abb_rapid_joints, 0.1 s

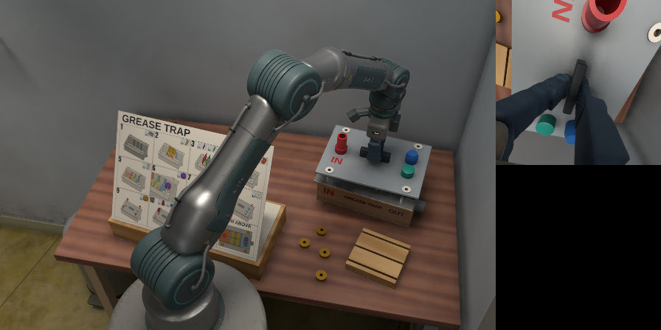R joints 60 43 79 0 57 65, 361 -562 178, 1 -1 -100, 83 -56 1, 13. Torso joints 248. Base. Camera -573 -78 1197, 69 -10 -72, -20 -98 -6
MoveAbsJ [59.5,43.2,78.7,0.1,57.5,64.7], vmax, fine, tool0;
g_MoveTo 13.2;
Set_torso [248.4];
Set_base [0.0,0.0,0.0];

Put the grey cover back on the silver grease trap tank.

MoveAbsJ [59.5,43.4,78.7,0.1,57.3,67.5], vmax, fine, tool0;
g_MoveTo 0.0;
